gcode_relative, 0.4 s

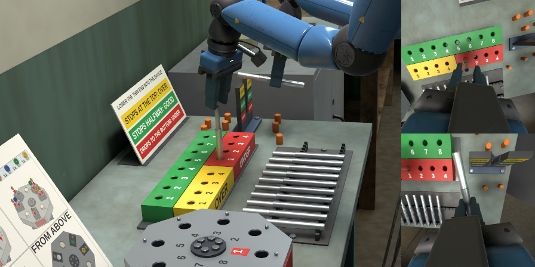R 408 -287 158, 21 7 -98, 9 -99 -5, 14. L 517 -68 186, 20 -14 -97, -47 -88 3, 28. Base. Camera 219 1328 681, 22 -90 -37, -98 -21 -8

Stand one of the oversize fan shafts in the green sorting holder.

T1 G91 G1 X-3.7 Y55.0 Z0.5 A2.1 B-13.0 C10.2 S0.1
T2 G91 G1 X-12.0 Y-8.0 Z20.5 A-9.3 B11.6 C-1.4 S28.2
